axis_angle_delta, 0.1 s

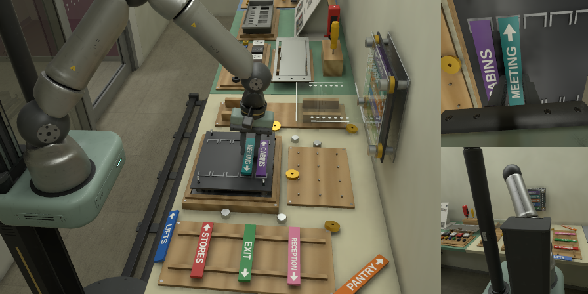R 504 176 65, -10 -2 -99, -99 0 10, 25. Base. Camera 609 -786 786, -15 79 -59, 99 14 -7

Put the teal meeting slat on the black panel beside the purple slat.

position: 0.0 0.1 -0.1; rotation: 1.00 -0.01 -0.03 0.4; gripper: 0.0
base: 0.0 0.0 0.0
